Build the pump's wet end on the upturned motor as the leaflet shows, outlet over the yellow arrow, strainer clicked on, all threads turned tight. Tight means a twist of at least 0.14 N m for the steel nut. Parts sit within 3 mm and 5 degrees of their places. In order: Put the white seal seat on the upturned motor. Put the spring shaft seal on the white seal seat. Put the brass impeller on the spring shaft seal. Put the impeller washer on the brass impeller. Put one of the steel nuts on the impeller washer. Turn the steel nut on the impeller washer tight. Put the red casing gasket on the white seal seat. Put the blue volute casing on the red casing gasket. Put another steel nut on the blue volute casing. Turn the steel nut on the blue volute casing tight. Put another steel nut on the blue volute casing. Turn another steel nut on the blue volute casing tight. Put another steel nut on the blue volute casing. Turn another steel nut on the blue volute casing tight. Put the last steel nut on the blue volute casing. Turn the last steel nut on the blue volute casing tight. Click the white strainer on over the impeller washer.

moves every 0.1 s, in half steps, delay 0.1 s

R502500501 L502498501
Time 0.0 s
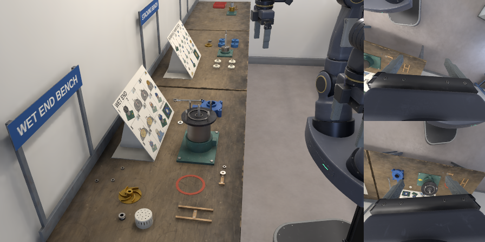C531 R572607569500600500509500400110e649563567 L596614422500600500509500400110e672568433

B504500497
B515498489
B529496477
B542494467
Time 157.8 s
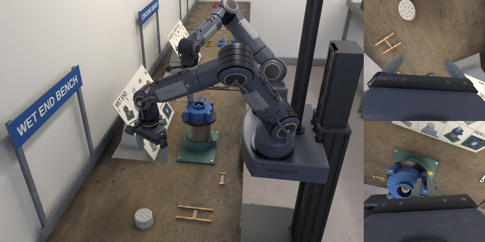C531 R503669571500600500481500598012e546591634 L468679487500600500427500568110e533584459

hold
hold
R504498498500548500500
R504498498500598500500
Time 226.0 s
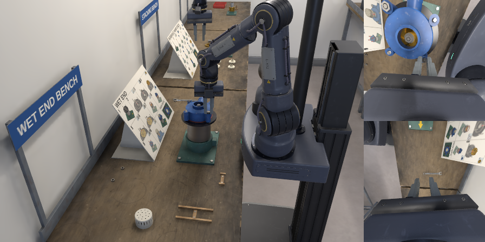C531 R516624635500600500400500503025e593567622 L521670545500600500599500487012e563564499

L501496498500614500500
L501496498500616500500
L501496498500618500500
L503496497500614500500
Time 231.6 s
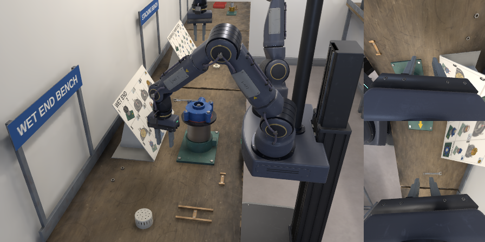C531 R516624635500600500400500503025e593567622 L475690517501600500407501537042e525580486

L393572492500486503500
L390568508499486502500
L394562522499486502500
L404552532502486501500
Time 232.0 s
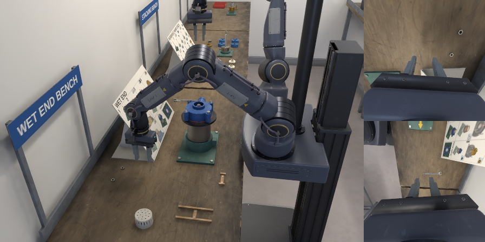C531 R516624635500600500400500503025e593567622 L452705514500600500404500527042e508597490

L417542538502488501500
L440528536500490503500
L462516531500494503500
L482504516
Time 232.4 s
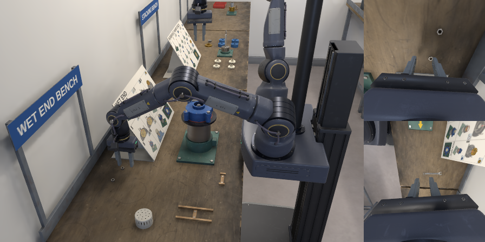C531 R516624635500600500400500503025e593567622 L435715521501600500402501519042e498616498

L494500508
hold
hold
hold
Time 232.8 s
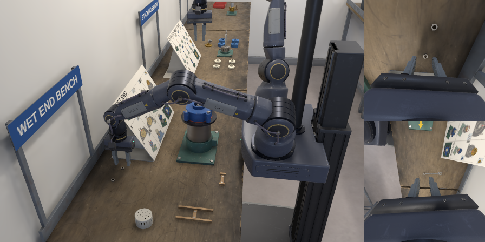C531 R516624635500600500400500503025e593567622 L432716523500600500402500518042e497619500

hold
L501502498500506500488
L500506497500516500500
L500510497500524500500
L500510497500526500500
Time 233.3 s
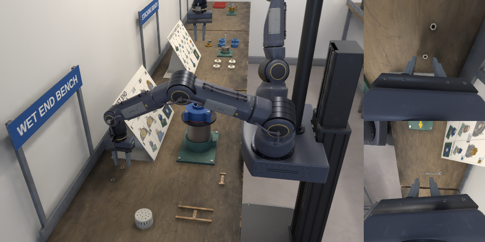C531 R516624635500600500400500503025e593567622 L432717523500600500403500523042e497620500

L497508497500524500500
L498508499500518500500
L501510498500512500500
L501512498
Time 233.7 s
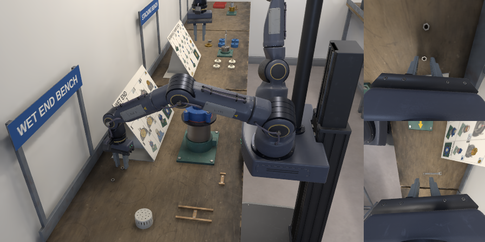C531 R516624635500600500400500503025e593567622 L431719523500600500408500539030e496622499

L501510498500504500500
hold
L501500498
hold
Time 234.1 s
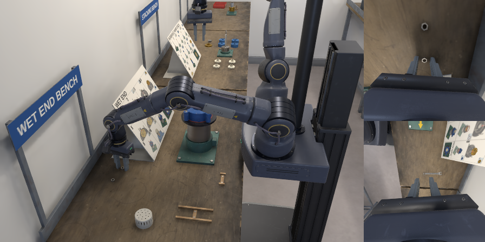C531 R516624635500600500400500503025e593567622 L431721523501600500409500542030e495624499

hold
L503498500502500501480
hold
L501498498
hold
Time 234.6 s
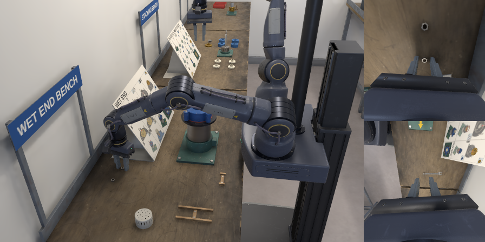C531 R516624635500600500400500503025e593567622 L431721522500600501409500542030e496623499

hold
hold
L503486500499498502497
L505464497499494502497
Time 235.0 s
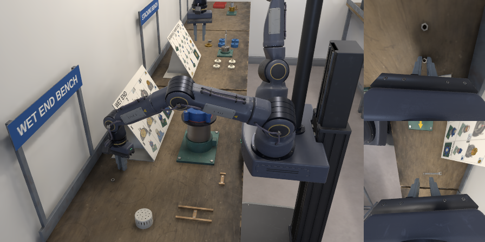C531 R516624635500600500400500503025e593567622 L431721522500600501409500542012e495623499

L509446495500478500497
L518440491501456498497
L529436487501436498500
L538434485500424500500
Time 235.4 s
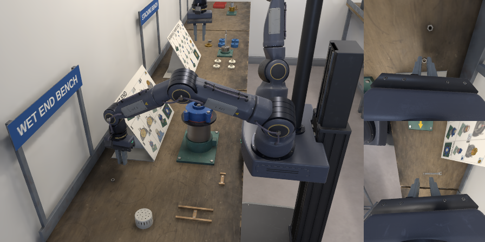C531 R516624635500600500400500503025e593567622 L433712521500600501404499527012e498615498

L544432484500416500500e541426507
L550430484498412499500
L553434486500414497500
L557436487501414498500
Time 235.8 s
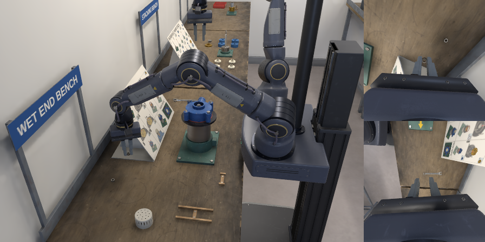C531 R516624635500600500400500503025e593567622 L441698518499600500405499469012e507599498

L560438490500414500500
L562438494498412499500
L564442501498414499500
L566446505501414498500
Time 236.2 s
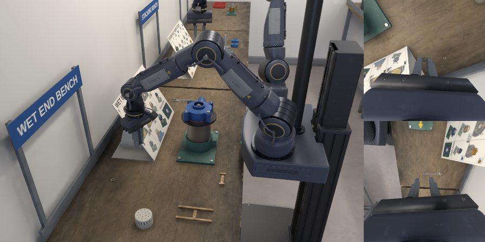C531 R516624635500600500400500503025e593567622 L454685517499600500442500419012e519585499

L566448511501412498500
L567452516500414500500
L569454523498412499500
L570458529500412500500
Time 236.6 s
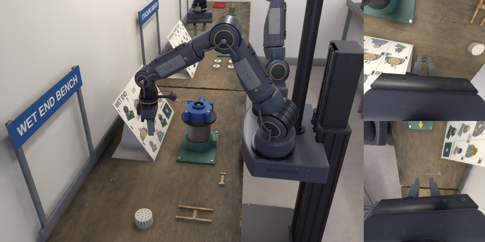C531 R516624635500600500400500503025e593567622 L467674519499600500501500400012e533575501

L566466536500414500500e561472524
L565470543501414498500e558478530
L563474549501414498500e553484530
L559480554500414500500
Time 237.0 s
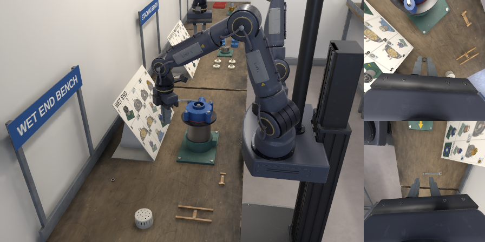C531 R516624635500600500400500503025e593567622 L481667527499600500560501420012e546569506

L555486559500416500500
L550490559501418498500
L542494556501424498500
L536498550500434500500
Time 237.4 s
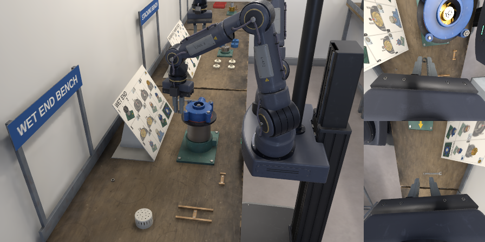C531 R516624635500600500400500503025e593567622 L492663539499600500595501469012e556567513

L527500540500450500500
L518500528500466500500
L511498515501480498500
L506498505501492498500
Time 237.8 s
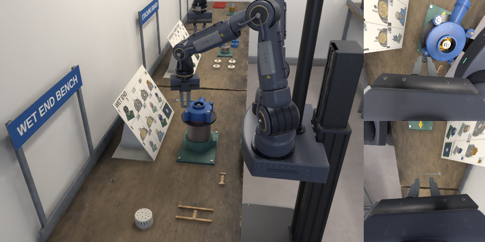C531 R516624635500600500400500503025e593567622 L498663548500600500600500507012e562568520

hold
hold
hold
L501500498499482502500
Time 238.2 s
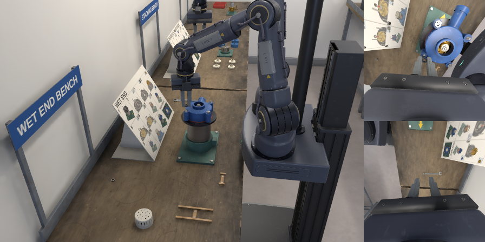C531 R516624635500600500400500503025e593567622 L499663549500600500599500511012e562568521

L500502497499460502500
L501506498500440500500
L501508498500430500500
L503508497500434500500
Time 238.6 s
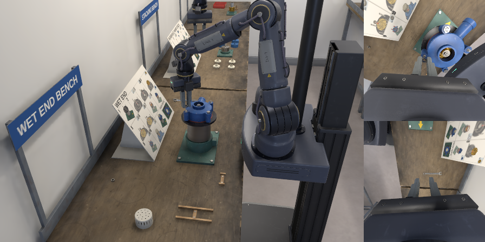C531 R516624635500600500400500503025e593567622 L498664549500600500591500542012e563569524

L503506497502444501500
L501508498500464500500
L500510497500480500500
L500512497
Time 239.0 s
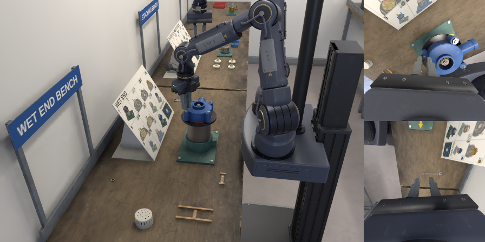C531 R516624635500600500400500503025e593567622 L498666549500600500571500571012e565571530

L503510497
L501506498500500500500
hold
hold
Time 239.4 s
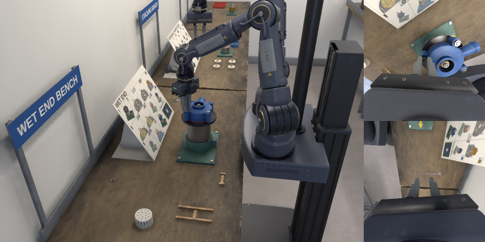C531 R516624635500600499400500503025e593567622 L498668549500600500569500572012e565572531

L500500497499548502500
L500500497500594500500
L500500497500616500500
L501500498502618501500
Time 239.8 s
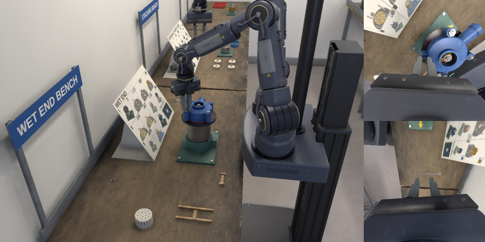C531 R516624635500600499400500503025e593567622 L498668549500600500593500537012e563570527

L501500498502618501500
L501500498500616500500
L501500498500618500500
L501500498500618500500
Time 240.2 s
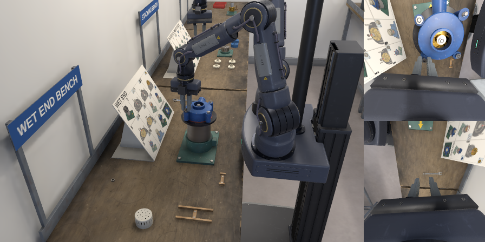C531 R516624635500600499400500503025e593567622 L498668549500600499589500454012e557568517

L501500498500620500500
L501500496500618500500e480500471
L501500496501616498500
L501500496500616500500
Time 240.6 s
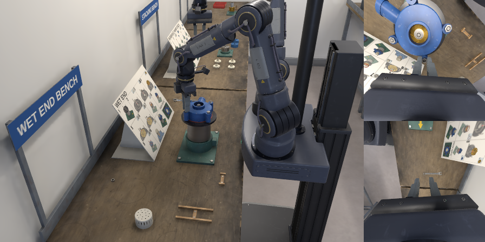C531 R516624635500600499400500503025e593567622 L498668549499600500522500402012e552567510

L500500497500616500500
L500500497500616500500
L500500497500616500500
L500500497500618500500
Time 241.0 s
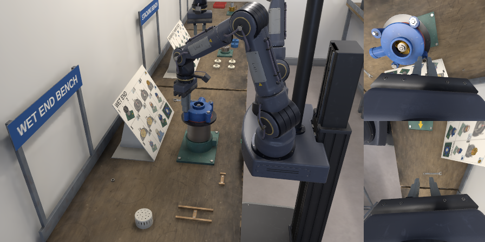C531 R516624635500600499400500503025e593567622 L498668549500600500442500419012e548568504

L500500497500618500500
L500500497500618500500
L500500497499616502500
L500500497499618502500e487504484
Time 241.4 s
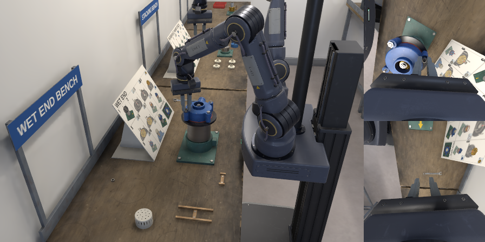C531 R516624635500600499400500503025e593567622 L498668549500600500400500491012e543569498

L500498497500618500500
L500498497500618500500
L500498497500618500500
L500498497500618500500
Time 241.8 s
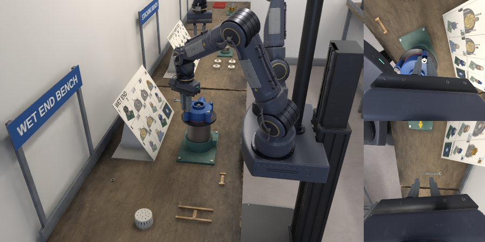C531 R516624635500600499400500503025e593567622 L498668549500600500428500569012e540571495

L500498497500618500500
L500498497500610500500
L500498497502570501500
L500498497500524503500
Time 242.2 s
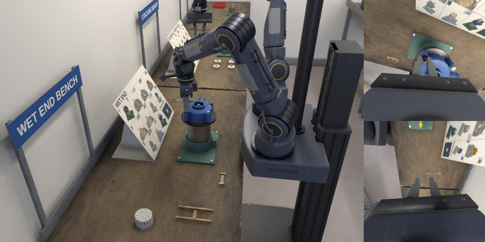C531 R516624635500600499400500503025e593567622 L498668549500600500500500600012e536573491

L500498497499504502500
hold
hold
L501498498500500500500
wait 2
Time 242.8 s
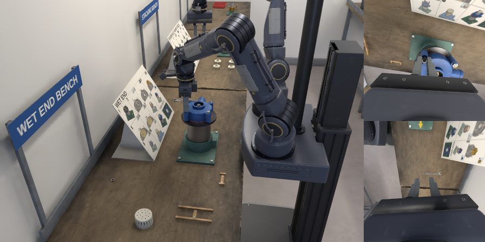C531 R516624635500600500400500503025e593567622 L498668549500600500506500600012e536573490

hold
L501498498500500500500
hold
hold
hold
L501498498500498500509
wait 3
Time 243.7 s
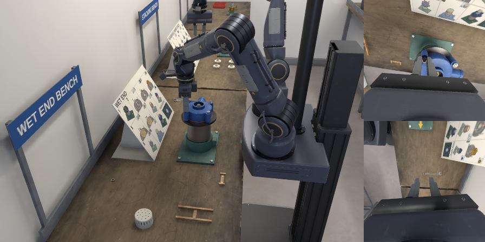C531 R516624635500600500400500503025e593567622 L498668549500600500506500600012e536573490

hold
hold
hold
L503500497500466500500
L503500497500420500500
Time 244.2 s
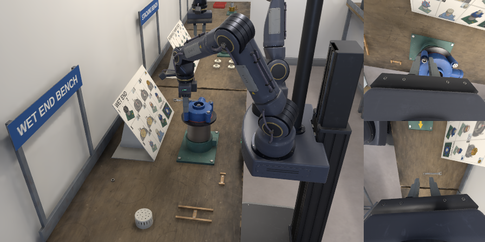C531 R516624635500600500400500503025e593567622 L498668549500600500503500600021e536573490

L501498498499390502500
L501498498499380502500
L501498498502380501500
L501498498502380501500
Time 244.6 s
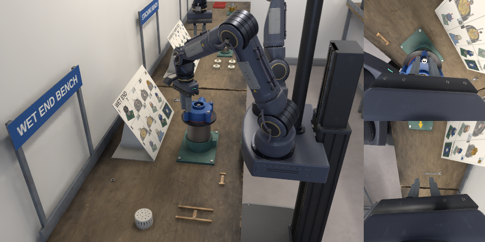C531 R516624635500600500400500503025e593567622 L498668549500600500431500573021e538571493

L501498498500382500500
L501500498500378500500
L503500500500380500500
L504498498500382500500
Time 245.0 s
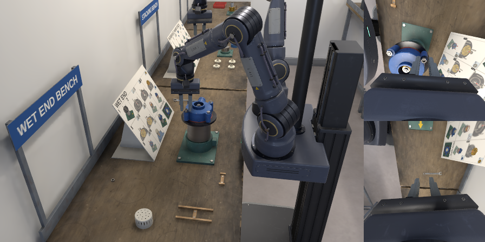C531 R516624635500600500400500503025e593567622 L498668549500600500400500495021e542570497

L503498497500380500500e522492526
L501498498500378500500
L501500498500380500500
L501500498500380500500
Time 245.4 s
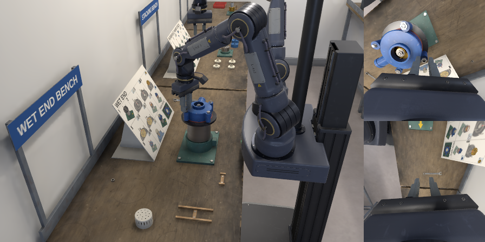C531 R516624635500600500400500503025e593567622 L498668549500600500440500420021e546568502

L501500498502382501500
L501498498502380501500
L503498497500378500500
L503498500500380500500
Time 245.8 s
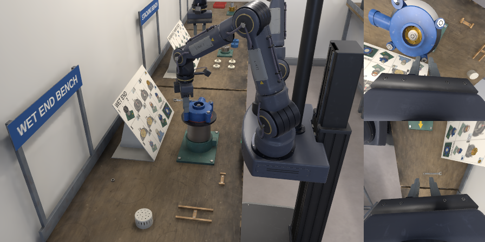C531 R516624635500600500400500503025e593567622 L498668549500600500522500402021e550567507

L503500500500378500500e527500540
L501500498500382500500
L503498497500382500500
L501498498502382501500
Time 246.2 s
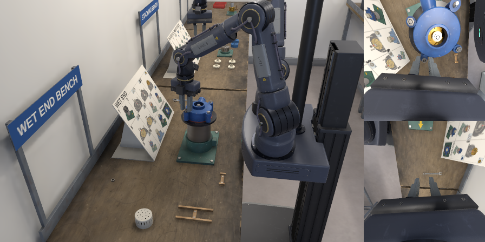C531 R516624635500600500400500503025e593567622 L498668549500600500589500455021e555568515

L501500498500382500500
L501500498500382500488
L501498498500412500500
L503498497500458500500
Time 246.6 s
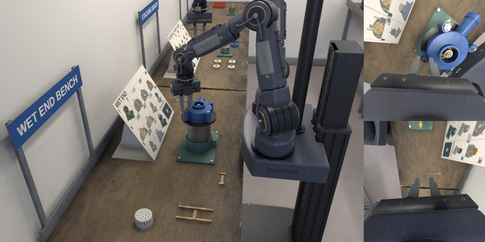C531 R516624635500600500400500503025e593567622 L498668549500600500593500537021e560569523

hold
hold
L500500497499500502500
hold
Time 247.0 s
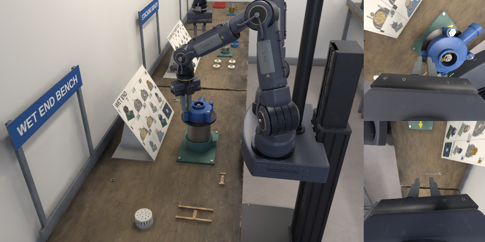C531 R516624635500600499400500503025e593567622 L499668549500600500589500546012e562569525

hold
L500500497502548501500
L500500497500598500500
L500500497500618500500
